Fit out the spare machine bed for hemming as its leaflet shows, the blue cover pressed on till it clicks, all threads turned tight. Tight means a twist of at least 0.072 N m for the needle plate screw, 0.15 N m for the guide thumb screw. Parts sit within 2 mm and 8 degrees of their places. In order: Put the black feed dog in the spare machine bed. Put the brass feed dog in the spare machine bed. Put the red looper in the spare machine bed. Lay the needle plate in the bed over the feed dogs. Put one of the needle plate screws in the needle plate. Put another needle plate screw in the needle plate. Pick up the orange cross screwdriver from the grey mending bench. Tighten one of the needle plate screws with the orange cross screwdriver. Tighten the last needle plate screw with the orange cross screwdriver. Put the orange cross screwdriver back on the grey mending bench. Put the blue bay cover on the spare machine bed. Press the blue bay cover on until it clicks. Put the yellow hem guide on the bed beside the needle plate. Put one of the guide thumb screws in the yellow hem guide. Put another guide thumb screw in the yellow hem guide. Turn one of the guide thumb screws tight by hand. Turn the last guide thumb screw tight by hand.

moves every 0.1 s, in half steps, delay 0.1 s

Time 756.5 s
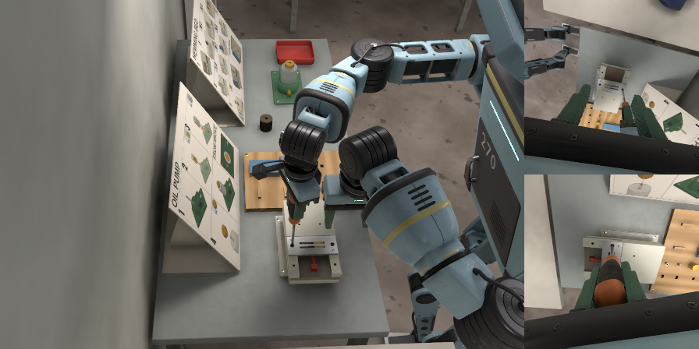C548 R523743444500600501470499595029e564691510 L544709413499600509400500495060e587676346

R500506504500616500500
R500506506500616500500
R500506504500616500500e502500510
R502506504500616500500
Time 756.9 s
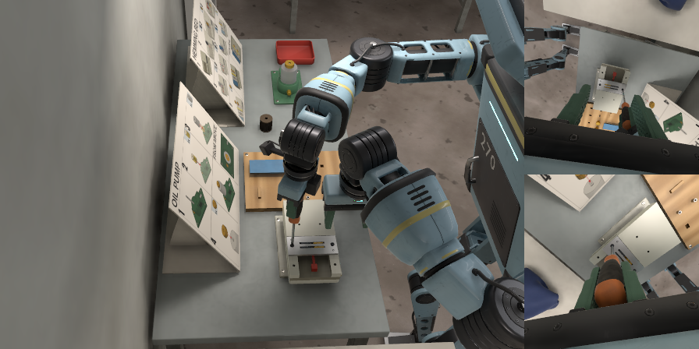C548 R523743445500600501551499586029e563691511 L544709412499600509400500495060e587676346

R502506504500616500500
R504506506498616500500e498500510
R504506502500618500500
R504506500500616500500
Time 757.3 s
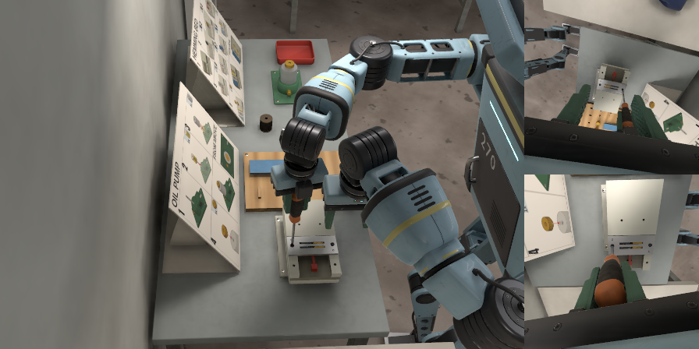C548 R524743446500600501599500516029e563690512 L544709412499600509400500495060e587676346

R504506500500616500500e498500504
R504506498500614500500
R504506498500612500500
R498500500500490500500 L498500500
